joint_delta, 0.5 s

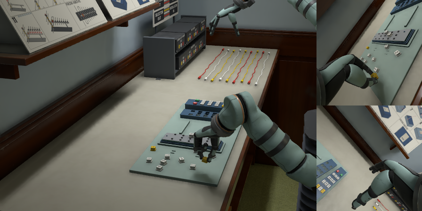R joints 127 70 -81 113 -123 98 -138, 517 -134 1095, 0 0 -100, 100 0 0, 81, tips 13 -10 103, 18 89 104, 3 90 105. L joints 20 44 28 114 97 -115 26, 477 415 863, 3 -1 -100, -94 33 -3, 3, tips 13 -28 105, 13 -50 106, 5 -37 58. Torso joints 162. Base. Camera 284 1442 1429, 28 -89 -37, -96 -30 -2

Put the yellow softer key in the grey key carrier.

R501500500500500500500500 L593466285626333436865497t501495499i500504498m500500498 B500500500
